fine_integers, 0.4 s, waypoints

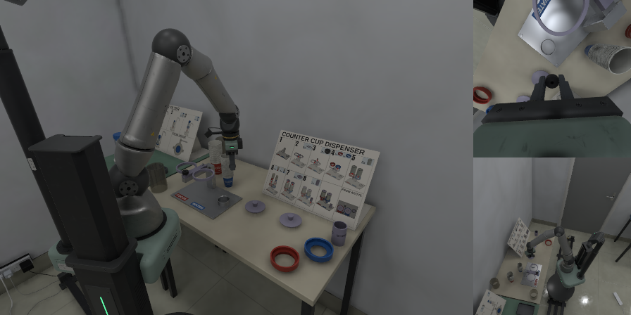R 400 -226 183, 0 0 -100, 97 25 0, 26. Base. Camera -568 -453 700, 88 19 -44, 19 -98 -5
39960,-22568,18349,19194,24871,4,2571,0,0,0

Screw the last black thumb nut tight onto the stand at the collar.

44295,-12376,19768,11566,29205,76,9,-3,-10,1
